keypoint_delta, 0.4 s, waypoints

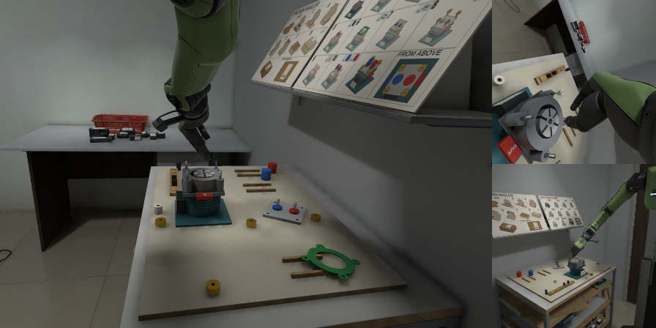R -91 209 729, 40 86 30, -49 -7 87, 5, tips 15 32 124, 16 61 126, 6 44 74, -10 40 66. Base. Camera 1193, 2 30 95, 100 -7 0

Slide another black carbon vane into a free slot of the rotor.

R500497517499502489508503484t501500500i500500499m500500500r500500500 B500500500
